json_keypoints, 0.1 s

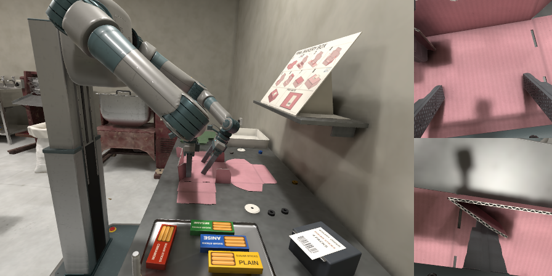R 406 -32 20, 0 0 -100, 2 100 0, 0. L 483 65 21, -47 2 -88, 3 100 0, 128. Base. Camera 419 -889 461, 7 96 -28, 100 -6 6
{"right": {"points": [406.1, -31.8, 140.2, 405.6, -41.9, 20.2, 406.0, -22.0, 20.2]}, "left": {"points": [539.8, 63.1, 126.7, 485.9, 139.2, 21.1, 480.8, -8.3, 20.6]}, "base": [0.0, 0.0, 0.000]}

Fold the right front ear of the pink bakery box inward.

{"right": {"points": [424.5, -67.1, 140.2, 424.0, -77.6, 20.2, 424.3, -57.1, 20.2]}, "left": {"points": [541.2, 100.7, 149.5, 487.0, 176.5, 43.7, 482.4, 28.5, 43.7]}, "base": [0.0, 0.1, 0.001]}
